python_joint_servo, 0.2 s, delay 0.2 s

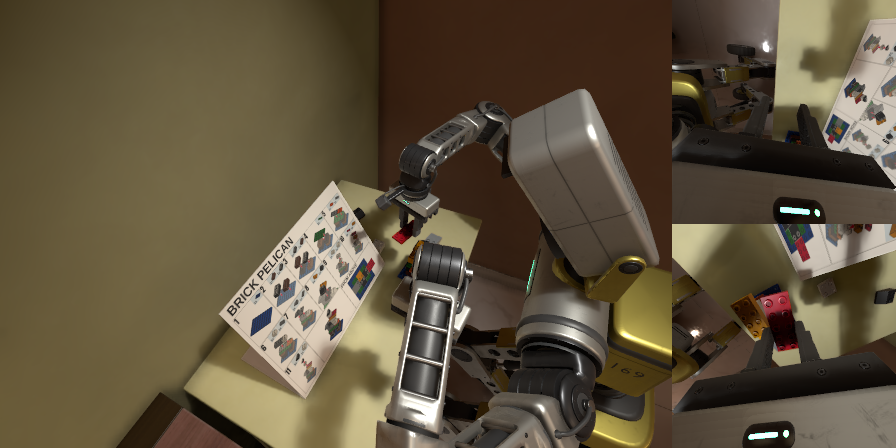R joints 106 32 -85 107 -73 99 7, 384 -90 174, 0 -1 -100, 94 -33 1, 31. L joints 129 59 -86 132 -49 104 -18, 251 199 241, 0 0 -100, 99 -11 0, 39. Torso joints 247. Base. Camera 205 496 851, 38 -56 -73, -87 -49 -8
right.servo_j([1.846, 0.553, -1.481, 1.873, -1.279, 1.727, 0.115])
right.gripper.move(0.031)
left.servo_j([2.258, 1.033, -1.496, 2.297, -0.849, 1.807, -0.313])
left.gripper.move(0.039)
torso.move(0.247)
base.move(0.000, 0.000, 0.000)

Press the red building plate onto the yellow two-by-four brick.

right.servo_j([1.830, 0.489, -1.462, 1.986, -1.269, 1.690, 0.069])
right.gripper.move(0.000)
left.servo_j([2.259, 1.032, -1.494, 2.295, -0.847, 1.808, -0.313])
torso.move(0.246)
